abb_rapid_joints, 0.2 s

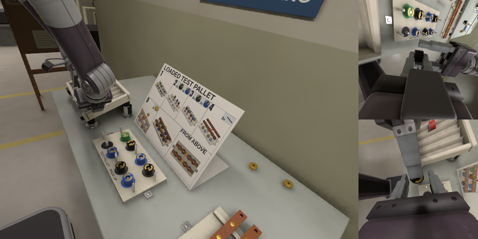R joints 6 40 27 93 65 49 26, 446 -80 163, 0 68 -73, 100 0 0, 52. L joints -12 24 59 67 74 48 -49, 444 -58 174, 0 -73 -69, 1 -69 73, 23. Torso joints 853. Base. Camera 343 -669 514, 54 62 -57, 80 -59 11
T_ROB_R: MoveAbsJ [6.5,39.6,27.3,93.2,64.8,48.7,26.4], vmax, fine, tool0;
T_ROB_R: g_MoveTo 51.9;
T_ROB_L: MoveAbsJ [-12.4,24.4,58.5,67.4,73.9,47.7,-48.6], vmax, fine, tool0;
T_ROB_L: g_MoveTo 23.2;
Set_torso [853.3];
Set_base [0.0,0.0,0.0];

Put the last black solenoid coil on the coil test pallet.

T_ROB_R: MoveAbsJ [6.6,39.6,27.3,93.2,64.7,48.8,26.4], vmax, fine, tool0;
T_ROB_R: g_MoveTo 11.9;
T_ROB_L: g_MoveTo 0.2;
Set_base [0.1,0.2,0.0];
